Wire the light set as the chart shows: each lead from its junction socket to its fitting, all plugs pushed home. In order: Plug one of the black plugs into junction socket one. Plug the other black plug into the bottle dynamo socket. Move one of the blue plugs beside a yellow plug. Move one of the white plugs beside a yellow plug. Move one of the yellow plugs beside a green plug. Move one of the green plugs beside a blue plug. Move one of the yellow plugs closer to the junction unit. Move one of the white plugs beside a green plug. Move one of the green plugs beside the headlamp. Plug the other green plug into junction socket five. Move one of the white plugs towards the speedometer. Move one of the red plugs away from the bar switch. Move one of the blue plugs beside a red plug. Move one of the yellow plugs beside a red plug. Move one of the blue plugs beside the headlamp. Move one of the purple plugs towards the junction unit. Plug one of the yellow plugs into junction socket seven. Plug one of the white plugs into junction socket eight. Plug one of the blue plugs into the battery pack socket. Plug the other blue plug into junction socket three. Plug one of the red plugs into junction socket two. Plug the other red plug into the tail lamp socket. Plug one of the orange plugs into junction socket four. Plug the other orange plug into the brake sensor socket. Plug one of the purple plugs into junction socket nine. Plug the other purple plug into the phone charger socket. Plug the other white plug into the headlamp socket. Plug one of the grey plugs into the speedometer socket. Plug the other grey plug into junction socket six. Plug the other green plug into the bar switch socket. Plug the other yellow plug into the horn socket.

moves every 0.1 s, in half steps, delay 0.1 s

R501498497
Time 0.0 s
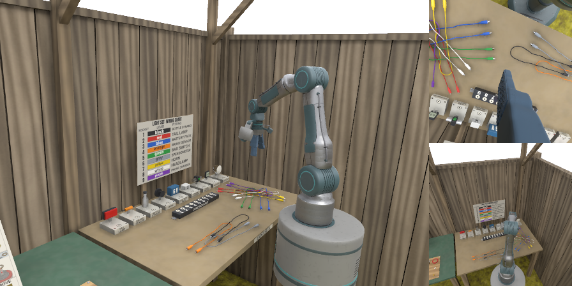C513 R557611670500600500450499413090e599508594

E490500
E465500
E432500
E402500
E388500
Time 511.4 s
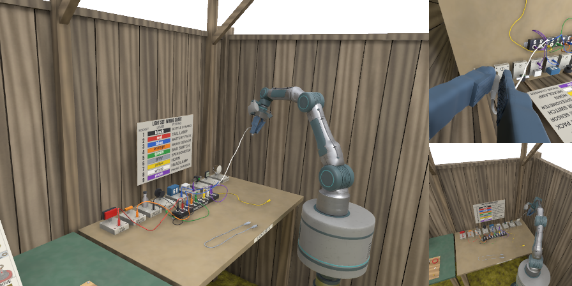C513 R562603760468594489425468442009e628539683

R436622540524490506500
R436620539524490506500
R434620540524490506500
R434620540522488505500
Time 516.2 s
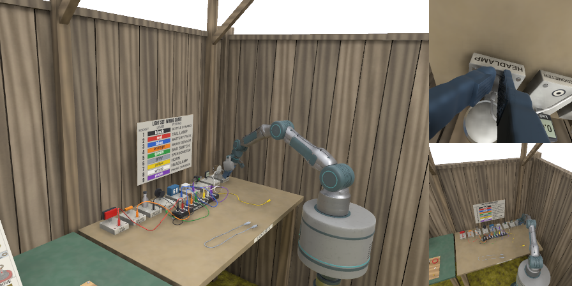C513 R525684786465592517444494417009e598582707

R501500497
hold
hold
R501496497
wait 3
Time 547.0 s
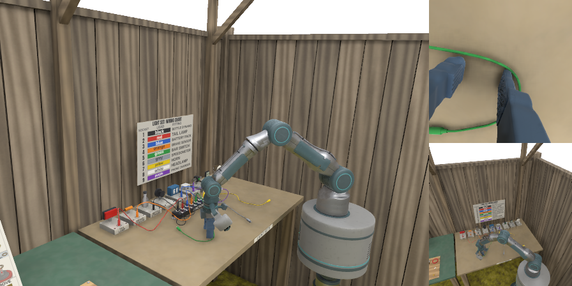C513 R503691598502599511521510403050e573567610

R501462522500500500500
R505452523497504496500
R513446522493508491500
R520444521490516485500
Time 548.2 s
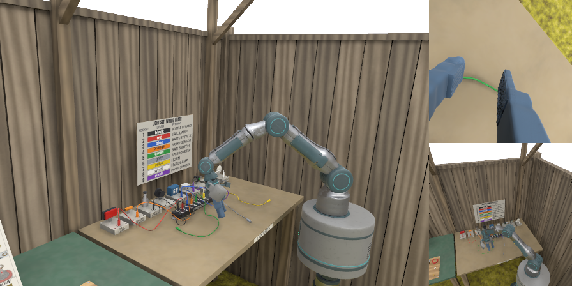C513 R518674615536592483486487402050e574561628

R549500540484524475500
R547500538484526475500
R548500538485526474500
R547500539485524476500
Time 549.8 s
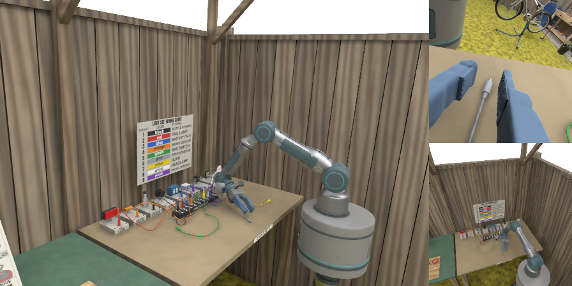C513 R550679642548537420418486444034e571578670

R502502498
hold
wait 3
R500498498
hold
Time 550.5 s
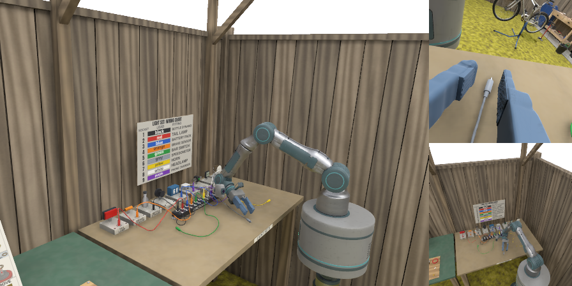C513 R550680642547536420417487445034e570580671

R500498498498500500500
hold
R502498500500500500500
R504498499500500500482
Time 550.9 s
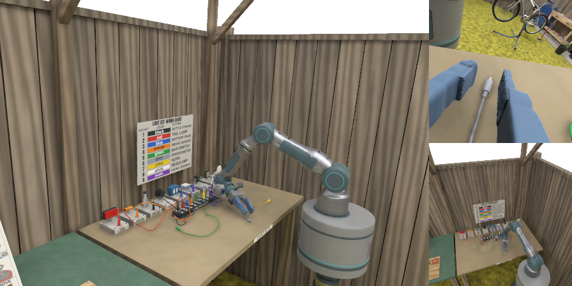C513 R549680642547535419417487445034e570581671

R509506494500506500500
R512516488500510500500
R514522488500512500500
R512524490502510500500
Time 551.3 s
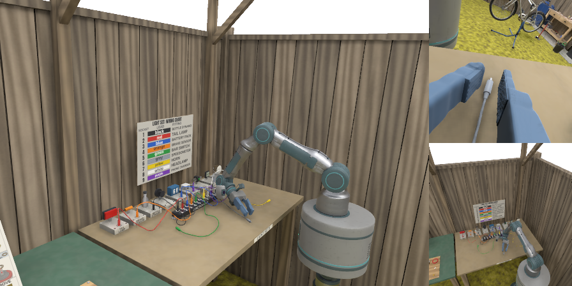C513 R550682641545535418415487449016e571581671

R507522493
R505518494500502500500
R502514496
R502508498
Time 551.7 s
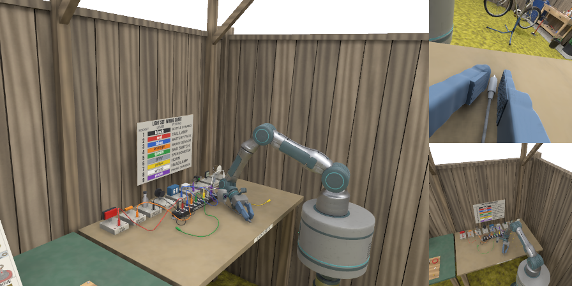C513 R552687639541536416413487452016e570583672

R502504500
R500504500500500500494
hold
hold
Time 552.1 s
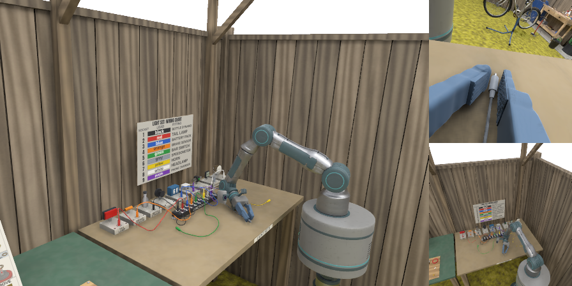C513 R552688639541535416413488453015e570584673

R498502498502500502497
hold
hold
hold
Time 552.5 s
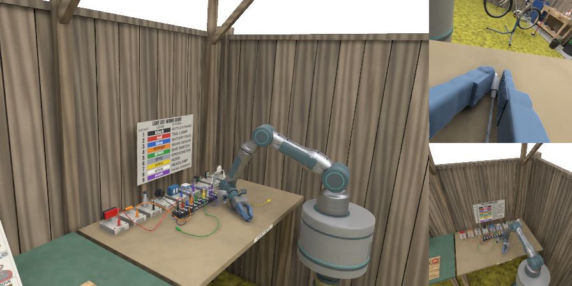C513 R552688639541535416413488452010e569584673

hold
R500492500
R502482500
R504472501502500502500
R503466504503500504500
R501456510507498507500
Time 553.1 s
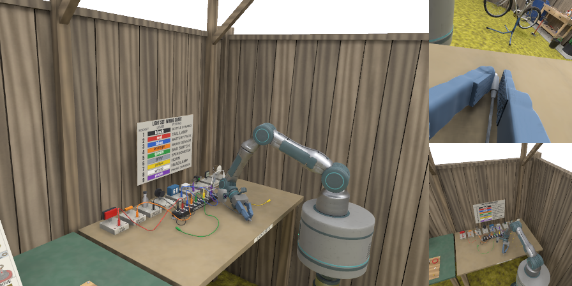C513 R552685639541536416413488452010e571581672

R497450516513498511495
R483452521521496519500
R469460529527494523500
R455468536528494524500
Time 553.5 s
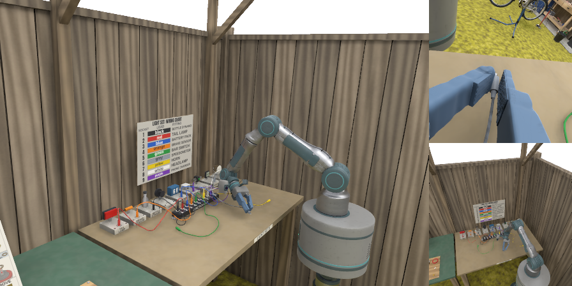C513 R550676642538547421415485450010e577569669

R447474539529496525500
R443478539528496526500
R444476538528494525500
R444476540528494524500
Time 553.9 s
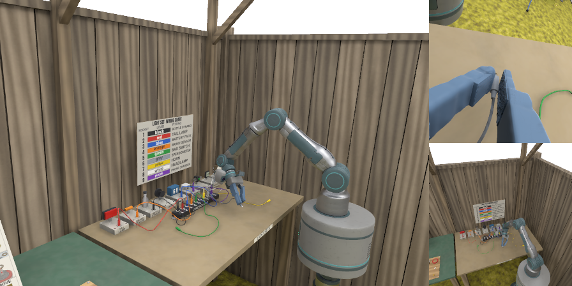C513 R540670650531569434420481443010e582560665

R442476541529496525500
R444476542529496527500
R443474542530496527500
R442474541530496526500
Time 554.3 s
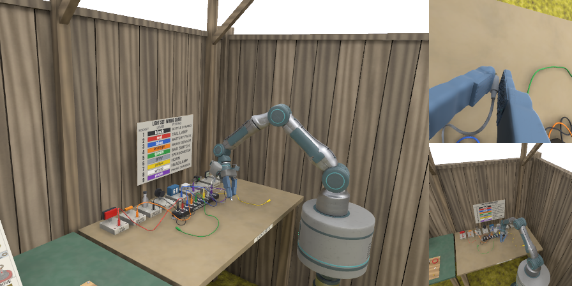C513 R527666659519585451426480436010e586554661

R442474540529494525500
R443474542528494525500
R443472541530496527500
R443472542530496526500
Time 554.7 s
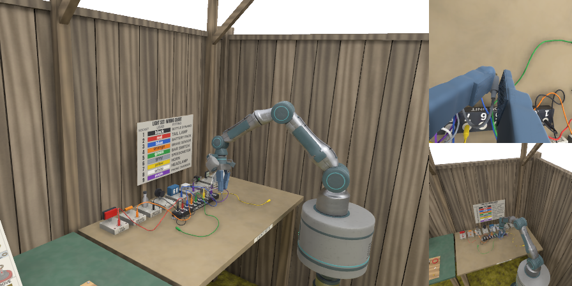C513 R515661668504595471432481429010e588550658

R443472541530496526500
R445480540528494525500
R448492537529494526500
R453512534528496524500
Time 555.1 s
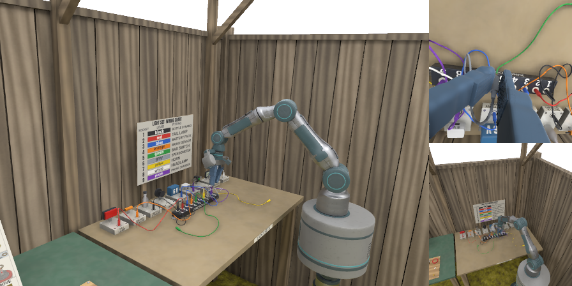C513 R502656676488599491437485424010e590547655

R461526528525496524500
R469536526523496520500
R476534521521496520500
R484526513514498514500
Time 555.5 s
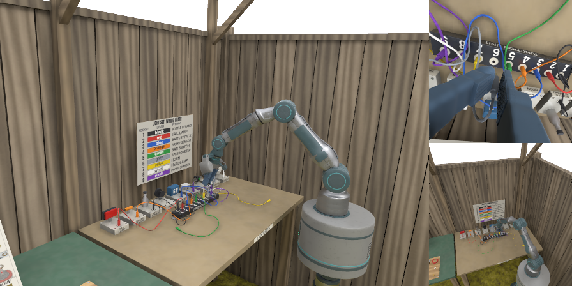C513 R493661683472595509442490419010e589548653

R492516505508498509500
R497506502505500504500
hold
hold
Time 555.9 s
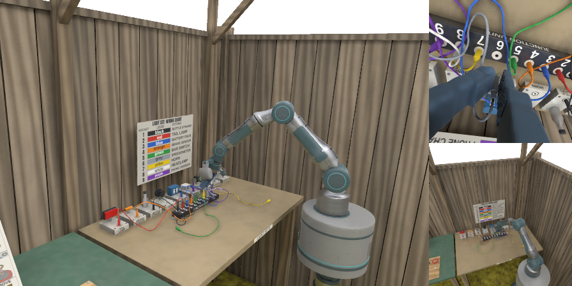C513 R490665685465592516443493418010e587550652

hold
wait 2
R505498504
hold
hold
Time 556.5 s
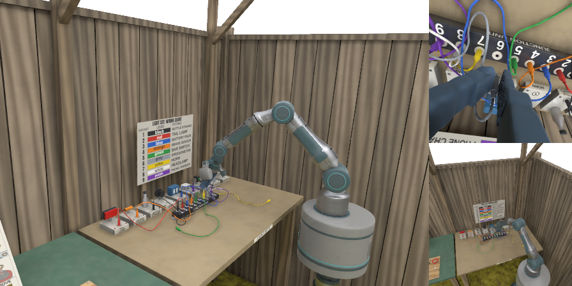C513 R490665685465592516443493418010e587550653

hold
R503510501501494502500
R502524503501488502500
R500534504501486502500
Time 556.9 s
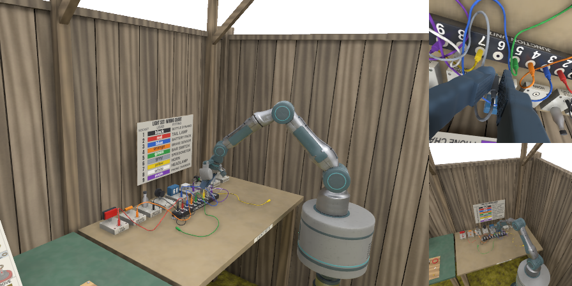C513 R490666685464592516444493417010e587550653

R498534504501488502500
R497532502501492502500
R498526501
R498518501
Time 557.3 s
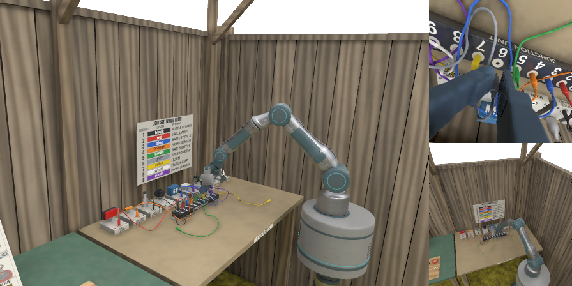C513 R490674686462592514452493413010e584553655

R498510501
R500504500
R502500499
hold
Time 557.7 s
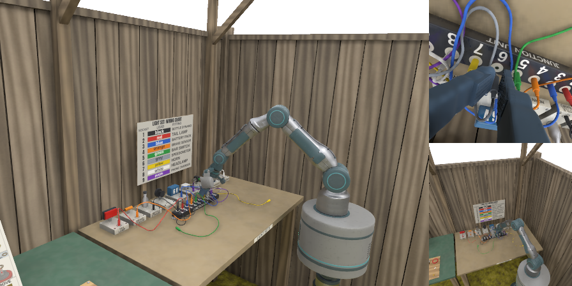C513 R489677686462592513452493413010e582555656

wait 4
R502496499
hold
hold
hold
R500500500
R500504500
R500508500
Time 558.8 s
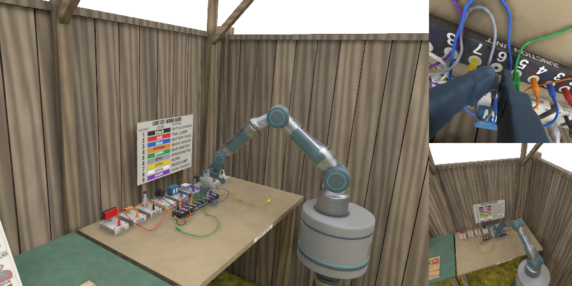C513 R489677686462592514452493413010e582555655

R501508502
R501508502
R501508502
R500510500
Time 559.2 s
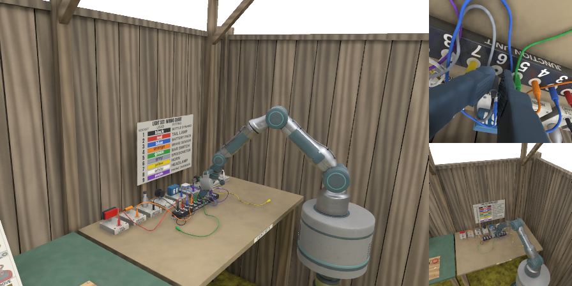C513 R488679686462592513452493413010e581557656

R503510501497498499500
R504508500495498496500
R506508499495500491500
R506510499495500489500
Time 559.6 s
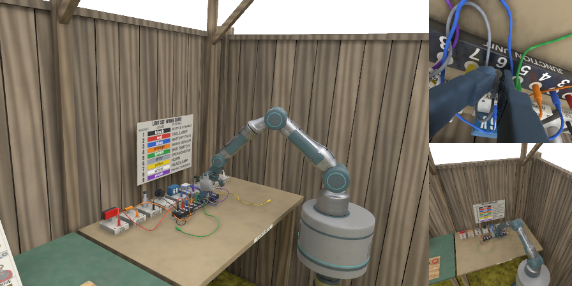C513 R488681686463592512453492412010e580558657

R506512499495500489500
R508516498495500491500
R508520498496500493500
R508524498
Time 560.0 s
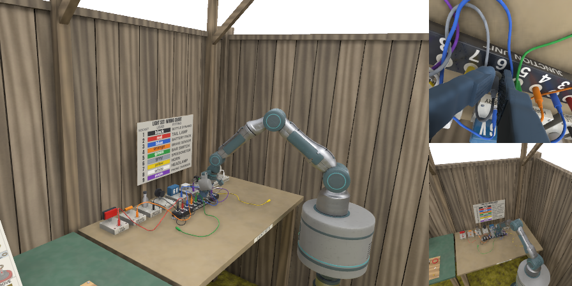C513 R488682686468594509452492412010e578560657

R506524499
R508524498
R510530497
R510534497
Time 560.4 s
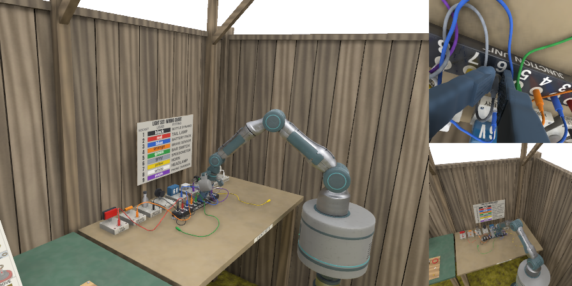C513 R488683686468594509453492412010e578561658

R510538497
R512542496
R502498499499500498500
hold
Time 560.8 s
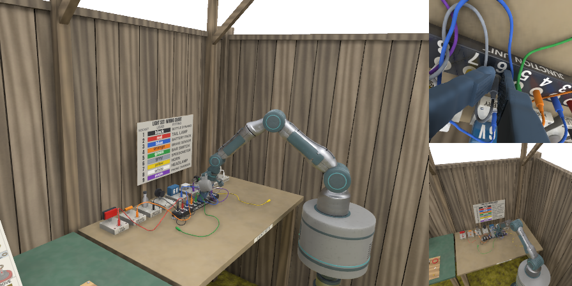C513 R488684686468594509453492412010e577562658

hold
hold
hold
hold
R506498499499500498510
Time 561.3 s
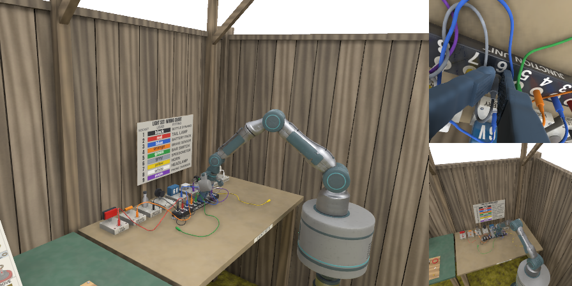C513 R488684686469595509453493412010e578561658

hold
hold
R503498501499502498500
hold
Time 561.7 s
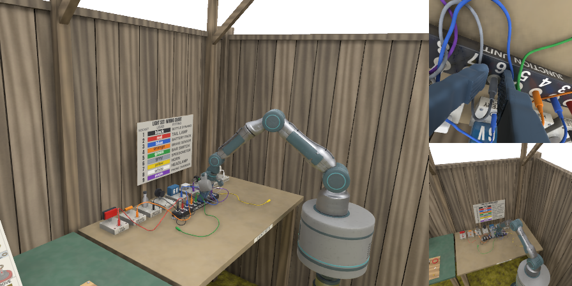C513 R488684686470595508453493412019e578561658

hold
R504498500
R506494499
R510488497500498500500
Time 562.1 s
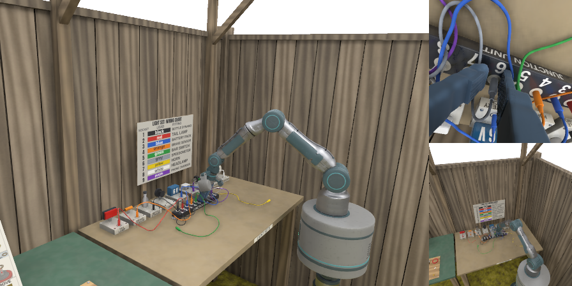C513 R488684686471595508452493413019e578561658

R514474497504494498500
R520462495508490494500
R522454491512482488500
R522452490515476484500
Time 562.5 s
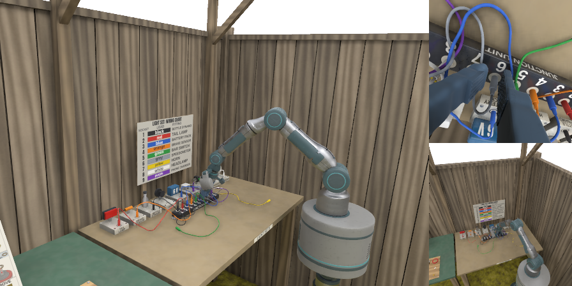C513 R491679685472596510456496410020e580558656

R516452486518474481500
R510456481520472479500
R502460471520470480500
R497462465521470480500
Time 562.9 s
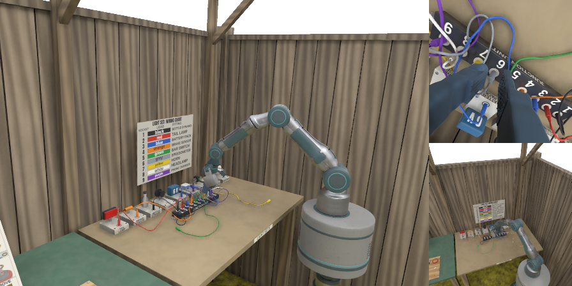C513 R494670682482597517474512404020e582554651

R495464460521472479500
R492464459520472481500
R491466461520472479500
R492466461520472480500
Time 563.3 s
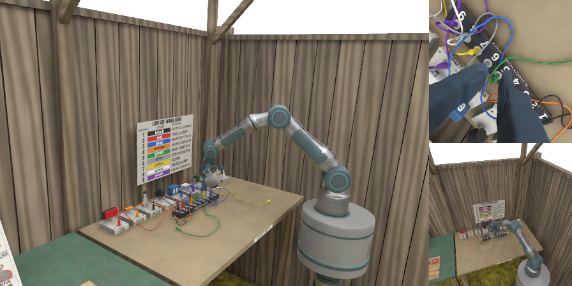C513 R493663674491595529498529404020e581554643

R493466461519472481500
R492468461519470481500
R491470461520470480500
R490478457520472480514
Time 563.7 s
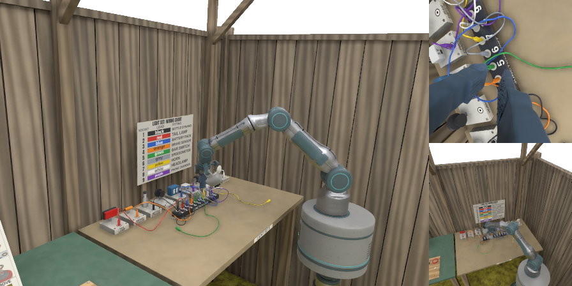C513 R491656666497591541523541412020e578556635

R491484454521472481500
R490492452519470481500
R489494452519470481500
R488496452520472480500
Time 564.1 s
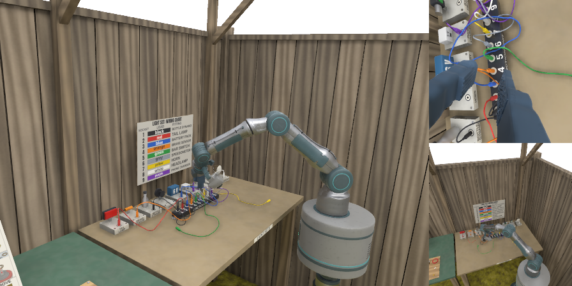C513 R488653656500584554547548426034e575560627

R489498450520472480500
R489498450520472480500
R488498452521470481500
R488498452521470481500
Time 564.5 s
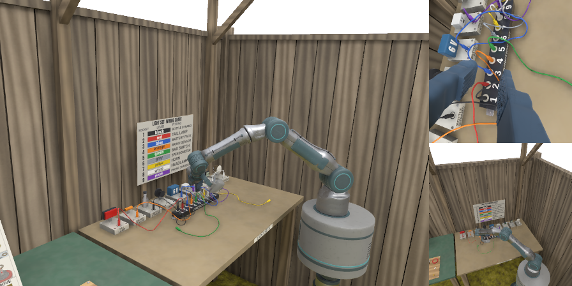C513 R485653645499575566568548445034e572566618

R488498451521470481500
R488500451521472481500
R488510456519472481500
R487516458518470482500
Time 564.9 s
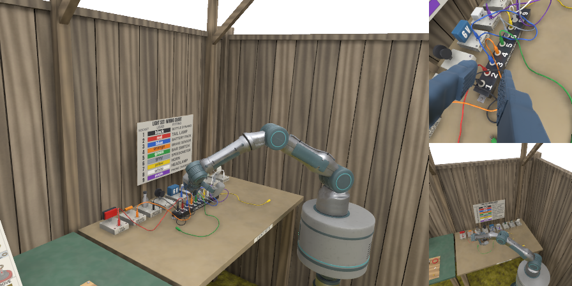C513 R482653635494565575585543469034e570572609

R490524462520470482500
R491528460522470482500
R490532463521470481500
R489532463520470481500
